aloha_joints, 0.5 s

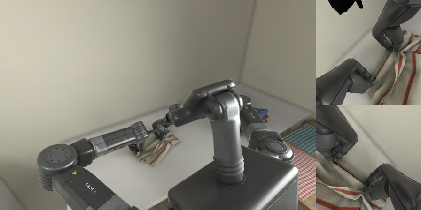R joints 105 41 -89 109 58 -70 59, 581 -108 19, 1 0 -100, 97 25 1, 0, tips 15 38 125, 21 51 125, 6 50 126, -12 47 122, -28 49 109. L joints 121 25 -107 107 62 -64 79, 561 22 21, 0 0 -100, -97 23 0, 0, tips 15 -40 125, 22 -51 126, 2 -48 125, -13 -47 122, -27 -49 109. Torso joints 117. Base. Camera -58 285 675, 73 -45 -51, -55 -84 -5
[2.107, 0.443, -1.874, 1.876, 1.084, -1.117, 1.378, 0.00, 0.015, -0.040, 0.125, 0.022, -0.051, 0.126, 0.002, -0.048, 0.125, -0.013, -0.047, 0.122, -0.027, -0.049, 0.109, 1.825, 0.713, -1.547, 1.902, 1.007, -1.214, 1.030, 0.00, 0.015, 0.038, 0.125, 0.021, 0.051, 0.125, 0.006, 0.050, 0.126, -0.012, 0.047, 0.122, -0.028, 0.049, 0.109, 0.117, 0.000, 0.000, 0.000]

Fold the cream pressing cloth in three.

[2.105, 0.444, -1.875, 1.877, 1.081, -1.117, 1.380, 0.00, 0.020, -0.078, 0.104, 0.018, -0.028, 0.114, 0.005, -0.039, 0.120, -0.013, -0.047, 0.122, -0.027, -0.049, 0.109, 1.817, 0.710, -1.550, 1.898, 0.999, -1.209, 1.032, 0.00, 0.020, 0.075, 0.105, 0.019, 0.032, 0.115, 0.005, 0.038, 0.120, -0.012, 0.047, 0.122, -0.028, 0.049, 0.109, 0.117, 0.000, 0.000, 0.000]
